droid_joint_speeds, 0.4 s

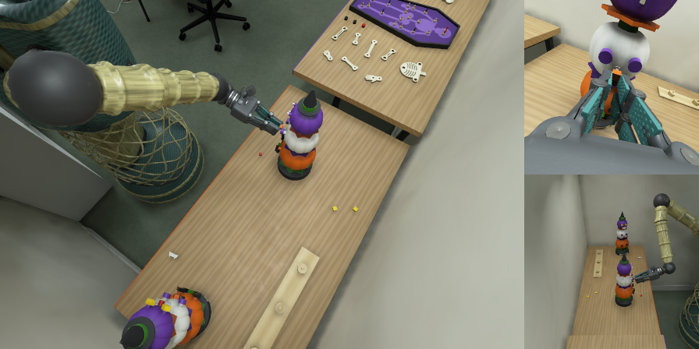R joints 131 25 35 127 34 79 135, 771 -169 206, 89 -30 -34, -31 -95 0, 11. Torso joints 501. Base. Camera 809 -649 947, -7 38 -92, 99 15 -1

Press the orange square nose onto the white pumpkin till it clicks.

[-0.01, 0.00, 0.00, -0.01, -0.01, -0.01, 0.00, 0.95, 0.000, 0.000, 0.000, 0.000]
